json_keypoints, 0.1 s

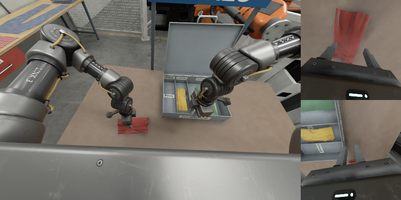R 349 -205 1014, 0 3 -100, -99 -12 0, 24. L 345 134 889, 0 -1 -100, 99 10 0, 81. Base. Head 2 58. Camera 119 2 1493, 53 2 -85, 4 -100 0
{"right": {"points": [349.0, -208.7, 1134.2, 370.6, -202.8, 1014.2, 326.8, -208.2, 1014.2]}, "left": {"points": [345.5, 135.2, 1008.6, 395.6, 138.6, 888.5, 295.3, 128.5, 888.7]}, "base": [0.0, 0.0, 0.000], "head": [0.036, 1.013]}

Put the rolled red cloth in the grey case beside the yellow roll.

{"right": {"points": [353.9, -228.4, 1146.1, 375.5, -224.3, 1026.0, 331.8, -230.1, 1026.1]}, "left": {"points": [350.7, 130.0, 1005.5, 402.4, 133.9, 885.5, 299.1, 123.4, 885.5]}, "head": [0.038, 1.013]}
